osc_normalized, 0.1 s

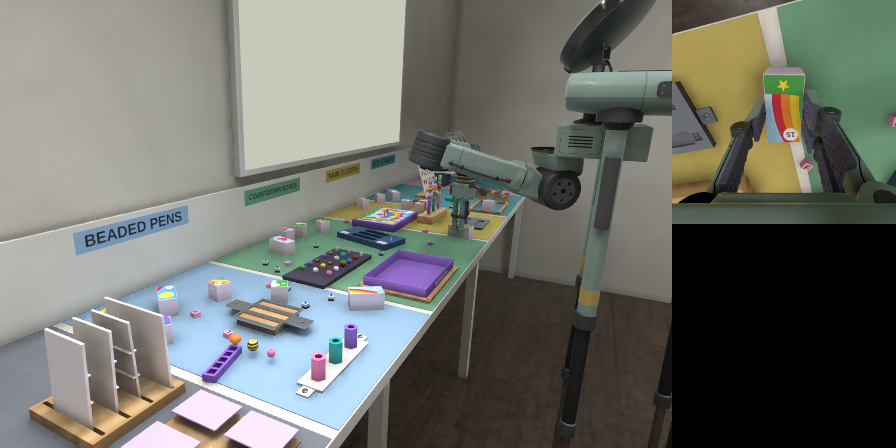R 510 -191 48, 0 0 -100, 21 98 0, 38. Base. Camera 147 1387 460, 47 -85 -26, -87 -48 1

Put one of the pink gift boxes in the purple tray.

[0.005, 0.004, 0.056, 0.000, 0.000, 0.000, 0.42, 0.000, 0.000, 0.000]
